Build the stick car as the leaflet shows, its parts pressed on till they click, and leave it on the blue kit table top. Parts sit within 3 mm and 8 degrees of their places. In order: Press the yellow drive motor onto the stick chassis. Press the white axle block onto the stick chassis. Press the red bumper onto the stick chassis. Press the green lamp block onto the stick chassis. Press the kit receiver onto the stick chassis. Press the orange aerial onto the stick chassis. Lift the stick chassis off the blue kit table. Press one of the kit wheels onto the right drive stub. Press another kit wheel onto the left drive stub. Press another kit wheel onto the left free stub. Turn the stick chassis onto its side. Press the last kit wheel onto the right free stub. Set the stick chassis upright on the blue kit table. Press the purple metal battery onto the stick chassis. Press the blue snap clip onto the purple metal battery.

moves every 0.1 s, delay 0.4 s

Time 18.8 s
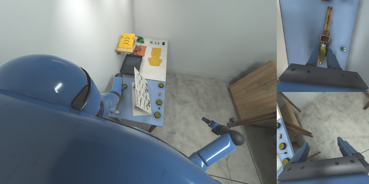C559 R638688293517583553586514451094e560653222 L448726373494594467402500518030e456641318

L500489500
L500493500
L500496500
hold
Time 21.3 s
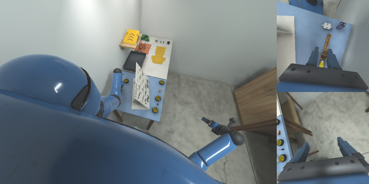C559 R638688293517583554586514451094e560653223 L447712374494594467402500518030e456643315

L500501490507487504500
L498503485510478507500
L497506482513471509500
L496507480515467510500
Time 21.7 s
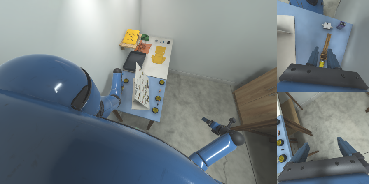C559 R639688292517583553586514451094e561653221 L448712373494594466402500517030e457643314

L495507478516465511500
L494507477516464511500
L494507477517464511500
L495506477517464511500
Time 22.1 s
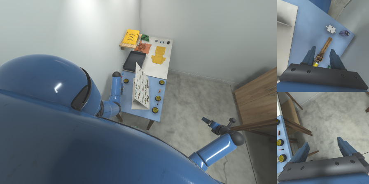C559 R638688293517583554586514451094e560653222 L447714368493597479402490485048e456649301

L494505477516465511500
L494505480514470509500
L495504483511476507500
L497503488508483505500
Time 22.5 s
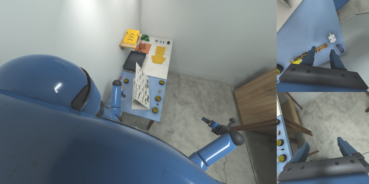C559 R638688293517583553586514451094e560653222 L445717358483599497427486433048e459653280

L498502493505489504500
L499501496503493502500
L500500498501496501500
L500500498
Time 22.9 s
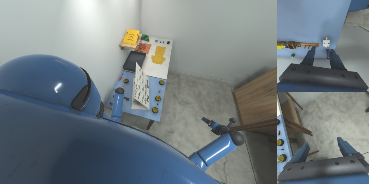C559 R638688293517583554586514451094e560653222 L442719349468595507466495406048e459653266

L500500499500499500500
hold
hold
hold
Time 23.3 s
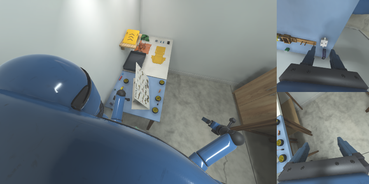C559 R638688293517583553586514451094e560653222 L442720346464593508478499402048e458653263

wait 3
L498508500501500500500
L496517501
L495520501
L495520501
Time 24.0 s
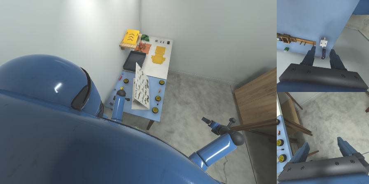C559 R638688293517583553586514451094e560653222 L442720346464593507479500402048e458653263

L496516500
L498511500
L499507500
L500505500
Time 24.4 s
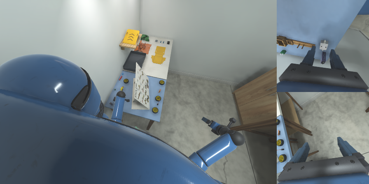C559 R638688293517583554586514451094e560653222 L440727347464593508479500402048e459653264

L500503500
hold
hold
L500499500500500501460
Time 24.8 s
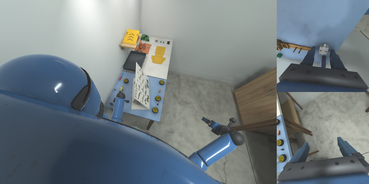C559 R638688293517583554586514451094e560653222 L439732347464593508479500402048e459653266

L500499500500500501460
L500500500500500500460
hold
L500500500500500500460
L500500500500500500471
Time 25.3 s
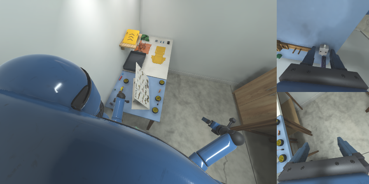C559 R638688293517583553586514451094e560653222 L439732347463593508479500402048e459653266

hold
hold
hold
hold
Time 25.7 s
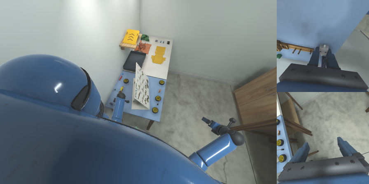C559 R638688293517583554586514451094e560653222 L439732347463593508479500402025e459653266

hold
L501491500
L501483501
L499476505500501500500
L497474513
L495482528500502500500
L494493539500503500500
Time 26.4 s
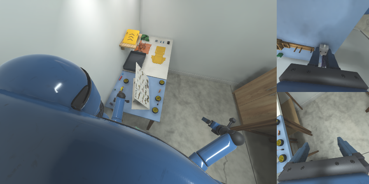C559 R638688293517583553586514451094e560653222 L440729347463593508479500402025e459653265

L493499537
L493501530500502500500
L494502520
L496501512
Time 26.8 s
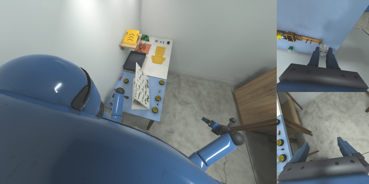C559 R638688293517583554586514451094e560653222 L438721356463593509476501403025e459653270

L498500506
L499499504
hold
L500500501
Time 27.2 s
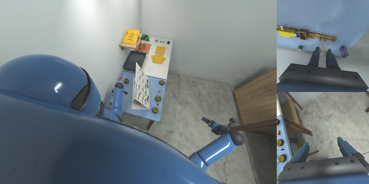C559 R638688292517583553586514451094e560653222 L435722368464593510474500403025e459653283

hold
L500500500
hold
hold
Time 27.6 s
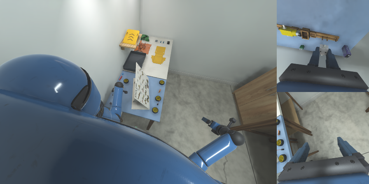C559 R638688293517583554586514451094e560653222 L435721369464593510474500403025e458653285

hold
hold
L507502498499501500500
L513505496
L511506496
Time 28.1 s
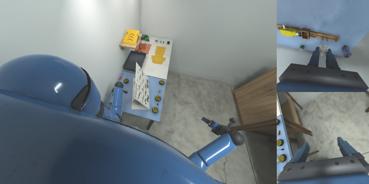C559 R638688293517583554586514451094e560653222 L435722369464593510474500403025e458653285

L507506498500500499500
L503506499
L501506500
L500505500
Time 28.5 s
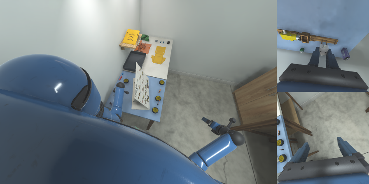C559 R638688293517583553586514451094e560653222 L438723368464593510473499404025e459653284

L500504500
L500502500
hold
hold
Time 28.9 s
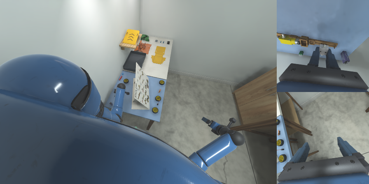C559 R638688293517583554586514451094e560653222 L439726368464593510473500404025e459653284

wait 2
L500502500
L500504500
L500505500
L500505500
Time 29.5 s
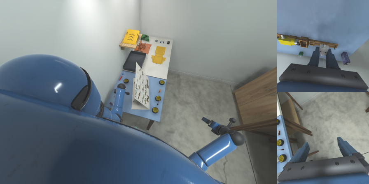C559 R638688293517583554586514451094e560653222 L439727368464593510473500404025e459653285

L500505500
L500505500
L500505500
L500505500
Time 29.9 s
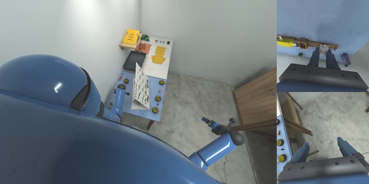C559 R638688293517583553586514451094e560653222 L439729368464593510473500404025e459652285

L500505500
L500507500
L500509500
L500511500
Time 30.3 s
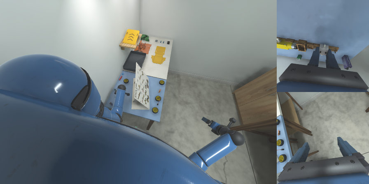C559 R638688293517583554586514451094e560653222 L439731368464593510473500404025e459652286

L500511500
hold
hold
L500508500
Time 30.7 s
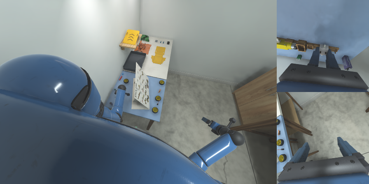C559 R638688293517583554586514451094e560653223 L439731369464593510473500404025e459652288

L500505500
L500503500
L500500500500500500513
hold
L500500500
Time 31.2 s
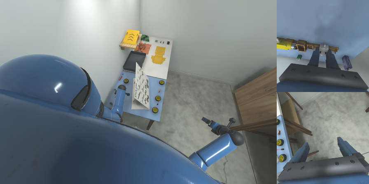C559 R638688293517583554586514451094e560653223 L439731369464593510473500404025e459652288

hold
hold
hold
hold
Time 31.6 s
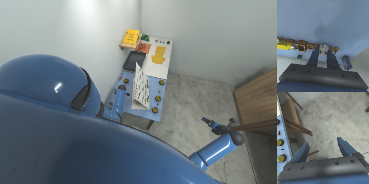C559 R638688293517583553586514451094e560653222 L439731368464593510474500404036e459652286

L500491500
L501481501
L502473508
L501468516499501500500
L501466527
L501465534500501500500
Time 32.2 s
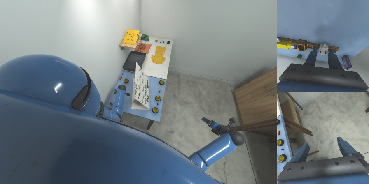C559 R638688293517583553586514451094e560653222 L439730368464593510473500404038e459652285

L501465537500502500500
L501465537
L501464536500501500500
L501464536500502500500
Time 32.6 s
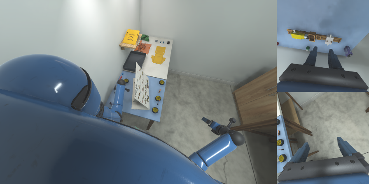C559 R638688293517583554586514451094e560653222 L440714377464593510472500404038e459651294

L501464536
L501464536500501500500
L501465536500501500500
L501464537500502500500
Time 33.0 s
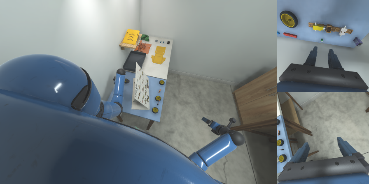C559 R638688293517583553586514451094e560653222 L440698393464593511470500405038e460646309

L501464537
L500464536500501499500
L500464536500502499500
L501464535
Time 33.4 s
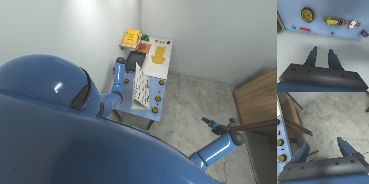C559 R638688293517583554586514451094e560653222 L441682410464593512468500405038e460636325

L501469531501501500500
L501475525
L500482518500501500500
L500487511
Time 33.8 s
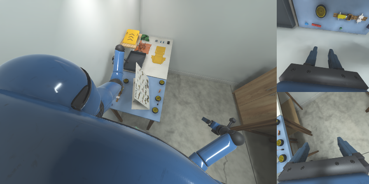C559 R638688293517583554586514451094e560653222 L441668424465593512466499406038e460625338

L500492507
L500496504
L500498502
hold
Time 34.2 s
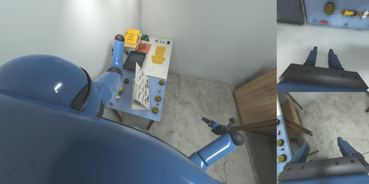C559 R638688293517583553586514451094e560653222 L441657435466593513465500406038e460612348

hold
hold
hold
hold
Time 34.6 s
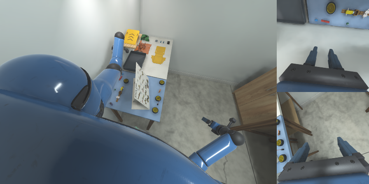C559 R638688293517583553586514451094e560653222 L441655438466593513464500407038e460608351

L500499499
hold
L500500499
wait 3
R500502500 L500502500
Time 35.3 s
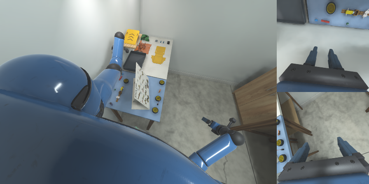C559 R638688293517583553586514451094e560653222 L441655438466593513464500407038e460608350

R500506500e500507500 L500506500e500508499
R500511500e500513500 L500511500e500514499
R500515500e500517500 L500515500e500517500
R500518500e500519500 L500518500e500519500
R500523500e499521500 L500523500e500522499
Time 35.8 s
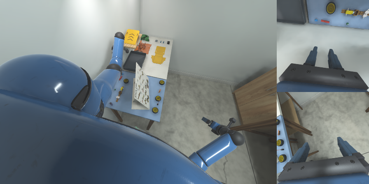C559 R639689293517583553586514451094e560653222 L441655437466593513464500407038e460609350

R500526500e499521499 L500526500e500523499
R500525499e499521500 L500524500e500522499
R500522499e499521500 L500522500e500522499
R500520500e500521500 L500520500e500522500
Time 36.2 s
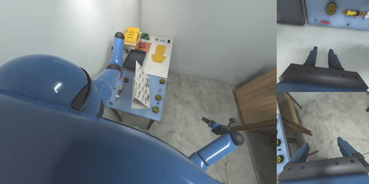C559 R638688293517583553586514451094e560653222 L441655437466593513464500407038e460609350

R500520500e500521500 L500520500e500522499
R500520500e500521500 L500521500e500522499
R500521500e500521500 L500521500e500522499
R500522500e500521500 L500521500e500522499
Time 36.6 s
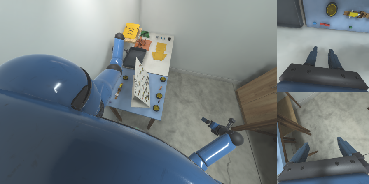C559 R638690292517583553586514451094e560653222 L441657437466593513464500407038e460609350

R500522500e500521500 L500521500e500522499
R500521500e500521500 L500521500e500522499
R500520500e500521500 L500520500e500522500
R500520499e500521500 L500520500e500522500
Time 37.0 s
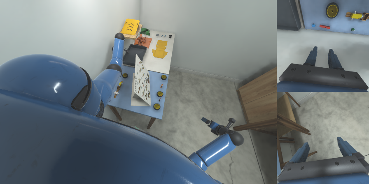C559 R638690293517583553586514451094e560654222 L441657437466593513464500407038e460610350

R500520499e500521500 L500520500e500522499
R500522500e500521500 L500522499e500522499
R500521500e500521500 L500522499e500522499
R500521500e500521500 L500521500e500521500
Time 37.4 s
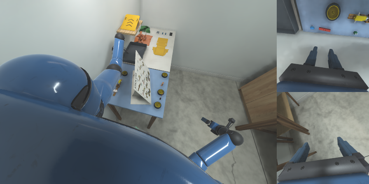C559 R638690293517583553586514451094e560653222 L441656437466593513464500407038e460609350

R500521500e500521500 L500521500e500521500
R500520500e500521500 L500520500e500521500
R500519500e500521500 L500520500e500521500
R500520500e500521500 L500520500e500521500
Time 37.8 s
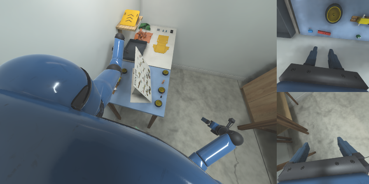C559 R639690293517583554586514451094e560654222 L441657437466593513464500407038e460610350

R500520500e500521500 L500519500e500521500
R500517500e500521500 L500516500e500521500
R500512500e500517500 L500511500e500518500
R500507499e500510500 L499507500e500511500
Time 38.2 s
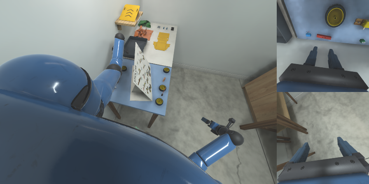C559 R639690293517583554586514451094e560653222 L441657437466593513464500407038e460609350

L499503500
hold
hold
R499501500
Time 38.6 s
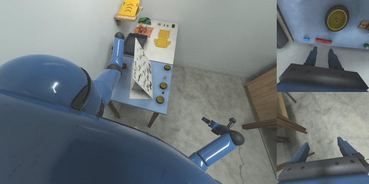C559 R639688293517583554586514451094e560653222 L441655437466593513464500407038e460609350

hold
L500500500500500500540
L501500499501500501540
L502500499501500501540
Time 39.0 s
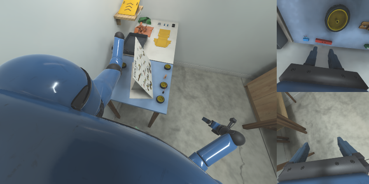C559 R639688293517583554586514451094e560653222 L441655438466593513464500407038e460609350

L501500499500500500540
L501499500500500500540
hold
L500500500
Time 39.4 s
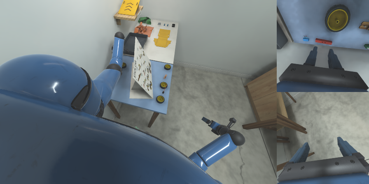C559 R638688293517583553586514451094e560653222 L441655437465593513464500407038e460609350

hold
hold
hold
L497506501
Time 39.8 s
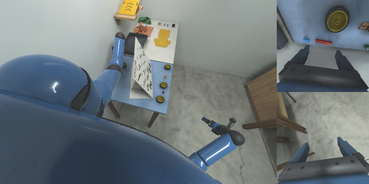C559 R638688293517583553586514451094e560653222 L442655437465593514464500407091e461609350

L494512502
L493516502500501500500
L494518502
L496516501
L497512501
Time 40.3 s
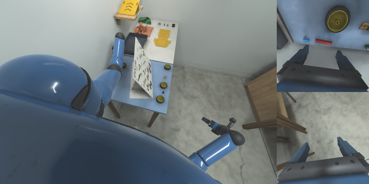C559 R638688293517583554586514451094e560653222 L441656438465593514464500407090e460609350

L498510501
L499508500
L500506500
L500504500
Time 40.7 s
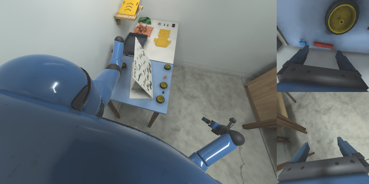C559 R638688293517583553586514451094e560653222 L439663438465593514464500407090e459609350

hold
hold
L500500500500500500460
L500500500500500500460
